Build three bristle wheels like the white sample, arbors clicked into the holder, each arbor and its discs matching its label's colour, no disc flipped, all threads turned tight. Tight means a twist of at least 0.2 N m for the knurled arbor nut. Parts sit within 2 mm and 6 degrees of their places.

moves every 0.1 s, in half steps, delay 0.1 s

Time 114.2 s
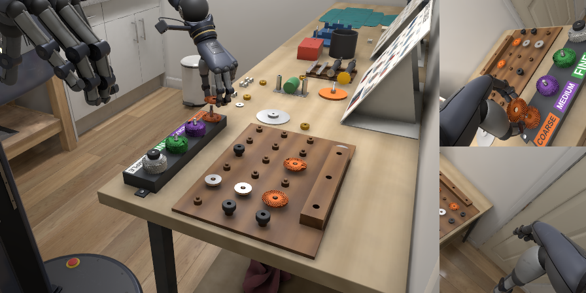C531 R458534345500600500596500471096t515488623i521606624m504606625r487607622l472604602e382523301 L497594469501600499443501582043t515484624i524426626m506426625r490457555l478458551e452528560

hold
L501500498499500502500
hold
hold
L504502501
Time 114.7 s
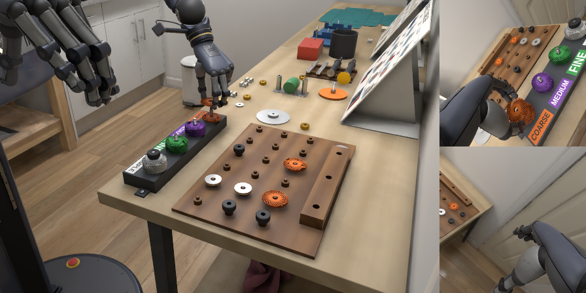C531 R458535344500600500596500471096t515488623i521606624m504606625r487607622l472604602e382523301 L496596470500600500442500582043t515484624i524426626m506426625r490457555l478458551e450529561

hold
L502504501
L500504500
L500510500
L500516500
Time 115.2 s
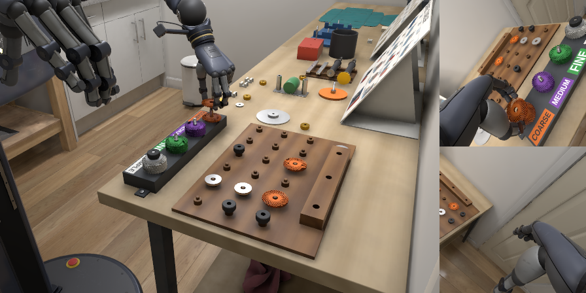C531 R458535344500600500596500471096t515488623i521606624m504606625r487607622l472604602e382523301 L497596470500600500442500582043t515484624i524426626m506426625r490457555l478458551e450529560

L500522500
L500526500
L500528500
L500528500
L500520500
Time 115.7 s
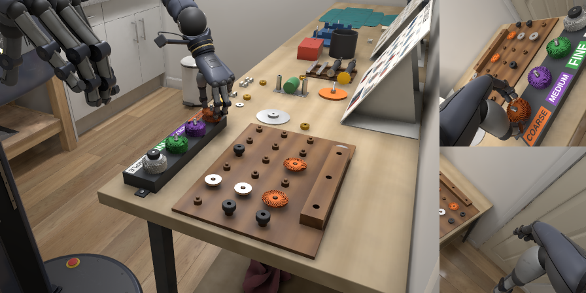C531 R458535344500600500596500471096t515488623i521606624m504606625r487607622l472604602e382523301 L497603470500600500442500581043t515484624i524426626m506426625r490457555l478458551e452530560

L500512500
hold
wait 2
Lt501495500i500502500m500503500
L500500500500502500500t500501500i500501500m500501500
Lt500501500i500498500m500498500
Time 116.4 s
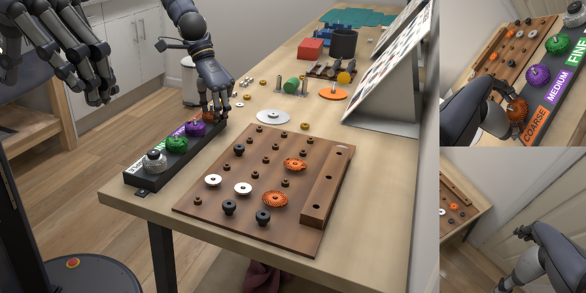C531 R458535344500600500596500471096t515488623i521606624m504606625r487607622l472604602e382523301 L497605470500600500442500582043t515484624i524426626m506426625r490457555l478458551e452531559

Lt500502500i500497500m500497500
L500496500t500503500i500496500m500496500
L500490500500498500500t500507500i500491500m500492500r500501502l500501501
L500484500i500490500m500491500r500502506l501502505e499490504
L500480500i500493500r500501504l501501504
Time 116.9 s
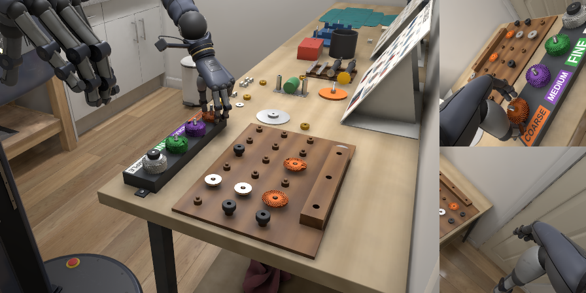C531 R458535344500600500596500471096t515488623i521606624m504606625r487607622l472604602e382523301 L497604470500600500442500582053t515489625i524420626m507421625r490457556l478458551e452531559

L498474499r500503504l501502504
L501466496r500501505l501501504
L518460480500504500500l500501504
L538462461500506500500r500499503
L559476435500508500500r500500502
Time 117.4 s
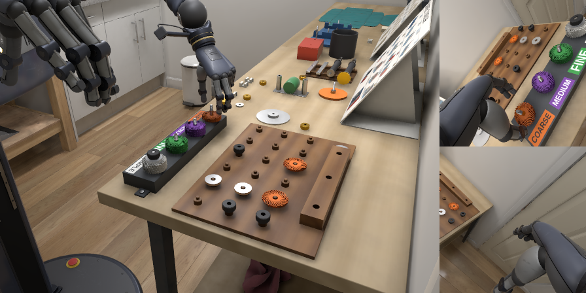C531 R458535344500600500596500471096t515488623i521606624m504606625r487607622l472604602e382523301 L498597468500600500443500582064t515493625i524414626m507414625r490460564l479461558e453528559

L574492421500510500500l501500501e583484425
L578500414500510500500e585484411
L578500414501508498500
L577500415501508498500
L577500415500510500500
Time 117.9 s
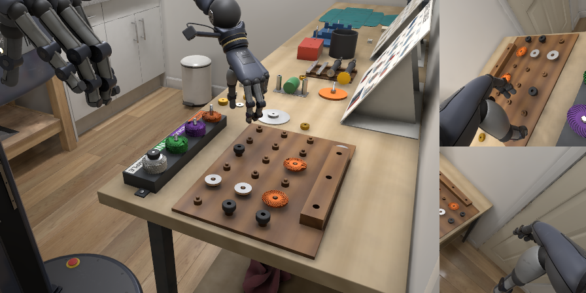C531 R458535344500600500596500471096t515488623i521606624m504606625r487607622l472604602e382523301 L516594448500600500450500587064t515493625i524414626m507414625r490460566l479461560e473525539

L577504417498510499500
L572514420499508498500
L562532432501508498500e530528413
L550544445501506498500
L537548463499506498500
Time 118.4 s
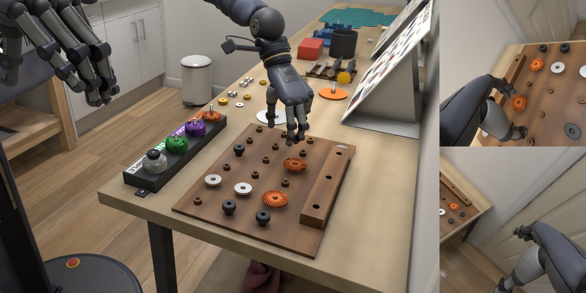C531 R458535344500600500596500471096t515488623i521606624m504606625r487607622l472604602e382523301 L535597426499600500458499591064t515493625i524413626m507414625r490460566l479461560e485530513

L525544478
L513528491
L503510497500500500500
hold
hold
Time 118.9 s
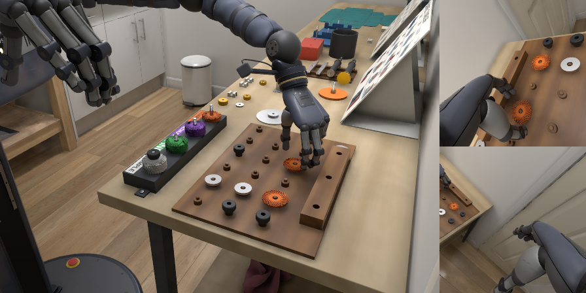C531 R458535344500600500596500471096t515488623i521606624m504606625r487607622l472604602e382523301 L541605420500600500460500592064t515493625i524413626m507414625r490460566l479461560e487537504

L499510502t500496500i500502500m500504500
L501518502t500495500i500503500m500505500
L501522502m500505500
L500518500t500496500i500503500m500505500
L498514499t500496500i500504500m500505500
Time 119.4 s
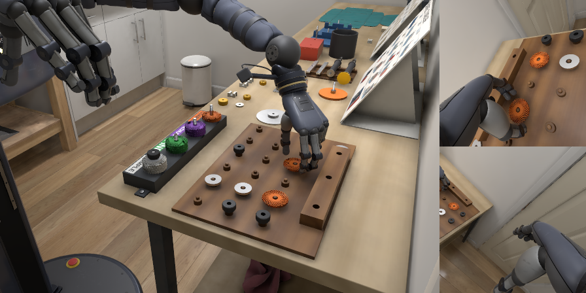C531 R458535344500600500596500471096t515488623i521606624m504606625r487607622l472604602e382523301 L541608420500600500460500592056t515489625i524416626m507419625r490460566l479461560e487539503

L500508500t500496500m500505500
Lt500496500i500504500m500505500
L499500502t500496500i500505500m500505500
Lt499501500i500506500m500500499
Li500506500m500499500
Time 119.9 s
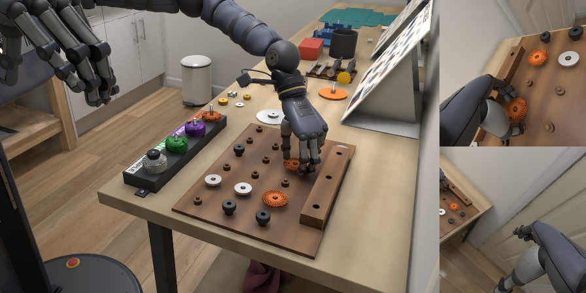C531 R458535344500600500596500471096t515488623i521606624m504606625r487607622l472604602e382523301 L541610420500600500460500592046t516485625i524422626m506425626r490460566l479461560e486541503

L500494500i500507500
L500486500t500498500i500502500m500501500
L500478500t501493499i499503499m500503499r500500499l500500499
L499472502t501489499i499504499m500504499r500500497l500500497e500478506
L497456503i499505499l501500497e502468509
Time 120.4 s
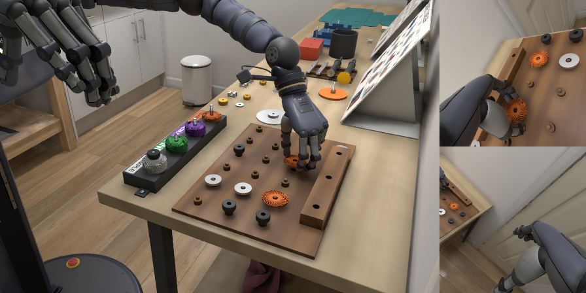C531 R458535344500600500596500471096t515488623i521606624m504606625r487607622l472604602e382523301 L541608420500600500460500592045t515486625i524427626m506425625r490460566l479461559e487539503

L494440507i499507499m500505499r500500497
L474438526r500500497l501499497
L453448551
L440468568t500490499r500500497l500500498
L434488575r500499497l500500498e467480588
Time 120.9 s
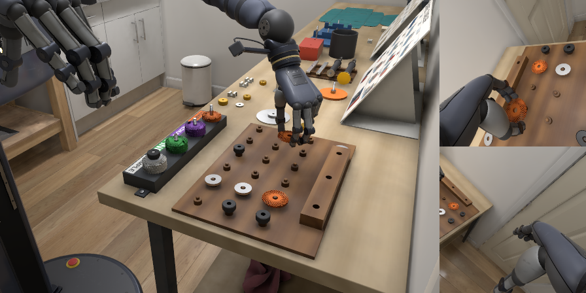C531 R458535344500600500596500471096t515488623i521606624m504606625r487607622l472604602e382523301 L536594426500600500460500592043t515485625i524427626m506426625r490460561l479460555e485530513

L429500576e462484587
L430502574e453488589
L430502574t501490499r500499498l500499499e447492585
L429502576
L431498576
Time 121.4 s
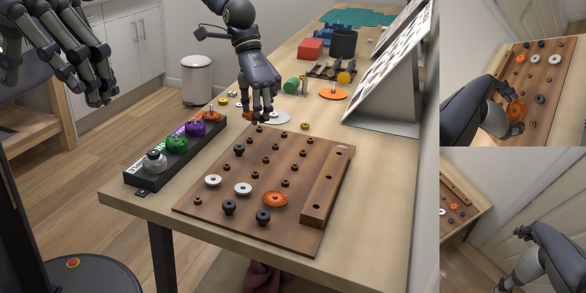C531 R458535344500600500596500471096t515488623i521606624m504606625r487607622l472604602e382523301 L518593446500600500460500592043t514485625i524427626m506426625r490459558l479460553e474526537

L431500576i500505499r499499499l500499499
L432500575
L436502567
L453510549
L473516530
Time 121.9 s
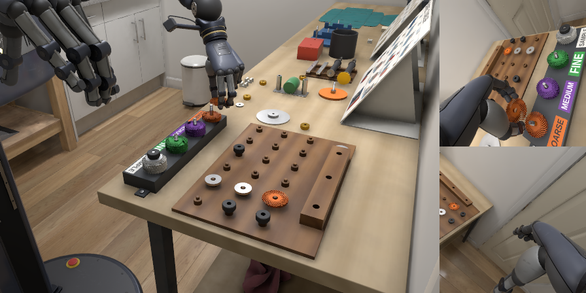C531 R458535344500600500596500471096t515488623i521606624m504606625r487607622l472604602e382523301 L500593466500600500460500592043t514485625i524428626m507426625r489458556l478459551e455528557

L490514514
hold
hold
hold
L499500498
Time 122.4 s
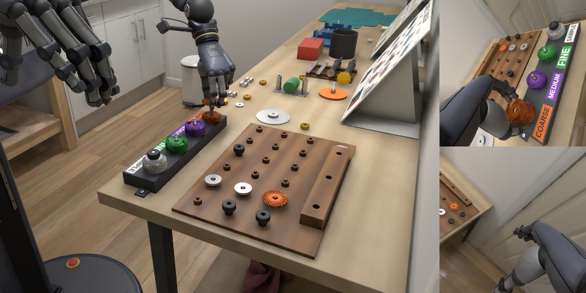C531 R458535344500600500596500471096t515488623i521606624m504606625r487607622l472604602e382523301 L496596470500600500460500592043t514485625i524428626m507426625r489458556l478459551e450529560

L497502495
L497504495
L499504498
L500508500t502490499r500499499
L500516500
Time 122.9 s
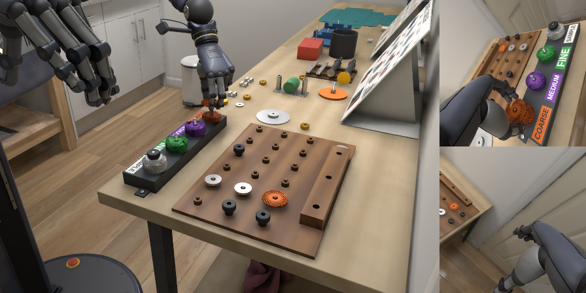C531 R458535344500600500596500471096t515488623i521606624m504606625r487607622l472604602e382523301 L496596469500600500460500592043t514485625i524428626m507426625r489458556l478459551e451529560

L500520500
L500522500
L500524500
L500522500e507498498
L500518500
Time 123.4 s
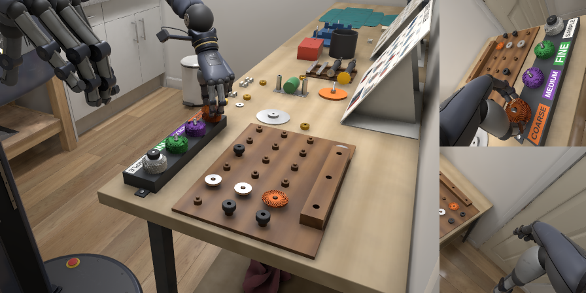C531 R458535344500600500596500471096t515488623i521606624m504606625r487607622l472604602e382523301 L496601469500600500460500592043t515485625i524428626m507426625r490457556l478459551e452530559

L500510500
hold
hold
hold
Lt501495500i499503500m500502500
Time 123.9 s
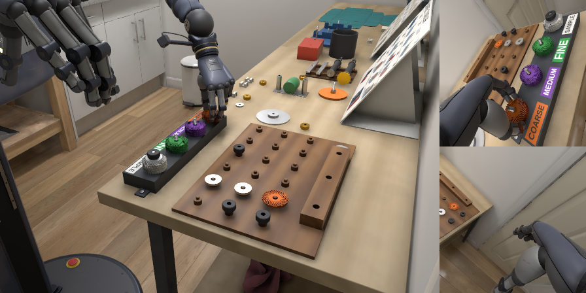C531 R458535344500600500596500471096t515488623i521606624m504606625r487607622l472604602e382523301 L496604469500600500460500592043t515485625i524428626m507426625r490457556l478459551e453530559

L500500500500502500500t500501500i500501500m500501500
Lt500501500i500499500m500499500
Lt500502500i500497500m500497500
L500496500t500503500i500496500m500496500
L500488500500498500500t500507500i500489500m500492500r500501502l500501501
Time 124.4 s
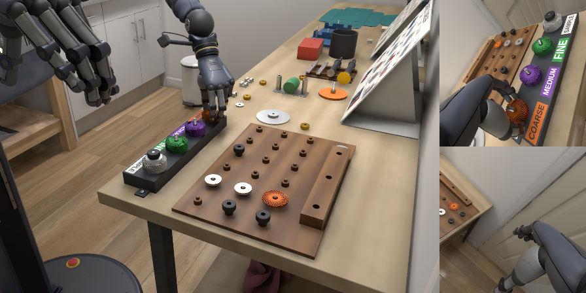C531 R458535344500600500596500471096t515488623i521606624m504606625r487607622l472604602e382523301 L496604469500600500461500592046t515487625i524426626m507425625r490457556l478459551e453530559

L500474500i500489500m500491500r501503503l500501504
L501462496r500501505l500501503
L509456475t500501500r500501503l501501505
L520460450r500499504l501500503
L531476424r500499504l500500503
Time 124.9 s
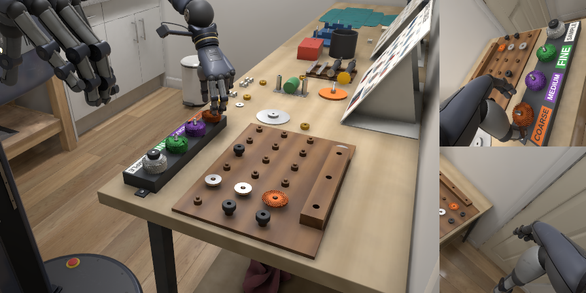C531 R458534344500600500596500471096t515488623i521606624m504606625r487607622l472604602e382523301 L497597468500600500460500592064t515493625i524414626m507415625r490459560l478460555e453529559

L538492407i499500500l500500502e580486427
L540500401r500500502e578488420
L540500401r500501501e571492416
L538498400r500501501l501500501e564496412
L538498400r500501501e556496410
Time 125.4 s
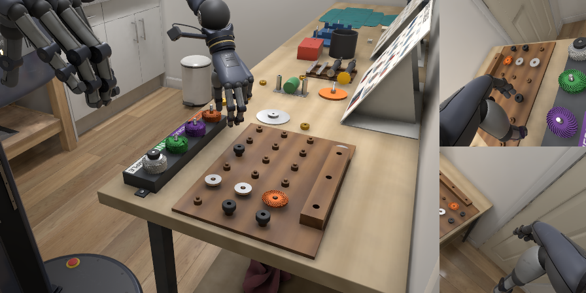C531 R458535344500600500596500471096t515488623i521606624m504606625r487607622l472604602e382523301 L506594444499600500460499592064t515493625i523414626m507414625r490459565l478460558e472526539

L540502401l501501501
L540500401
L540498401
L539500403
L538508407e521508402
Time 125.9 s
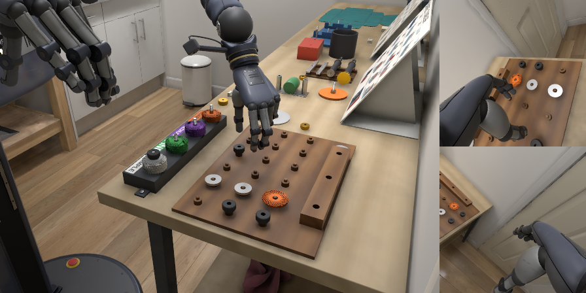C531 R458535344500600500596500471096t515488623i521606624m504606625r487607622l472604602e382523301 L516593417499600500460499592064t515493625i523414626m507414625r490460566l479461560e485527514

L535516412
L531532426
L524546442
L519546460499500498500
L511540474
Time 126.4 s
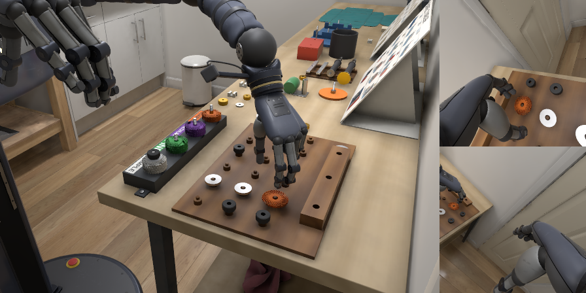C531 R458535344500600500596500471096t515488623i521606624m504606625r487607622l472604602e382523301 L525600395499600500460499592064t515493625i523414626m507414625r490460566l479461560e488533489

L506524487
hold
hold
hold
hold
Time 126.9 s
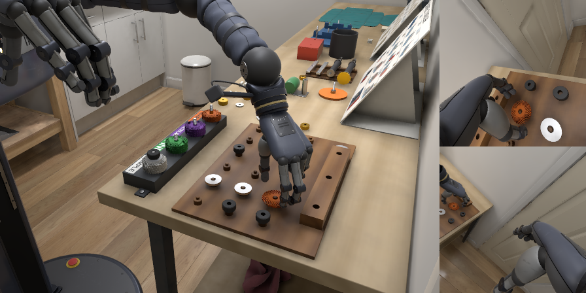C531 R458535344500600500596500471096t515488623i521606624m504606625r487607622l472604602e382523301 L526605391500600500460500592064t515493625i523414626m507414625r490460566l479461560e487537485

L501510502t500497500i500502500m500504500
L501520502t500496500i500503500m500505500
L500522500m500505500
L500518500t500496500i500504500m500505500
L500512500m500505500
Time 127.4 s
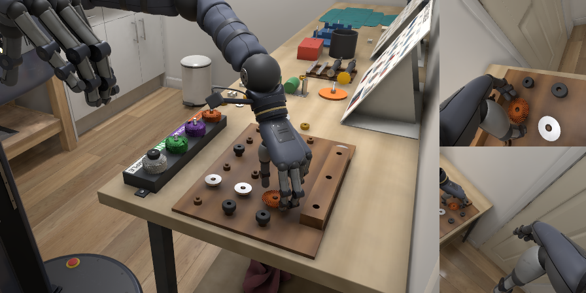C531 R458535344500600500596500471096t515488623i521606624m504606625r487607622l472604602e382523301 L526609391500600500460500592057t515490625i523417626m507419625r490460566l479461560e487539484

L500508500t500496500i500504500m500505500
L500504500t500496500i500505500m500505500
Lt500496500i500505500m500505500
Lt500496500i500506500m500505500
Lt500501500i500506500m500500499
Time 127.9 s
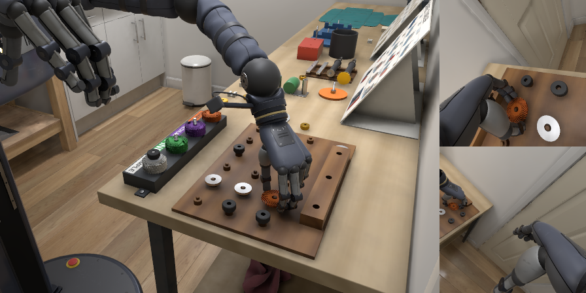C531 R458535344500600500596500471096t515488623i521606624m504606625r487607622l472604602e382523301 L527611391500600500460500592045t515485625i523424626m507426626r490460566l479461560e487540484

L500494500i500507500m500499500
L499486502t500496499i500502499m500502499
L499478502t501490499i500502499m500505499r500500498l500499498
L499472502t501488499i500503499m500506499r500500497l500500497e504478501
L499452504r500500497
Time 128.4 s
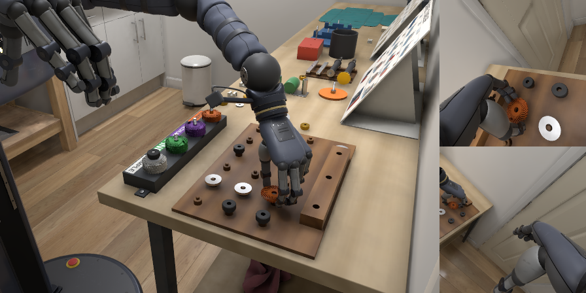C531 R458535344500600500596500471096t515488623i521606624m504606625r487607622l472604602e382523301 L526607391500600500460500592043t515485624i524427626m507427625r490460565l479461558e487539485

L495434511i499505499r500500497l501500497
L483436539r500500497
L472452571r500500497l501499498
L464474594r500500497l500500498e494470598
Re498500499 L462490601e486478604
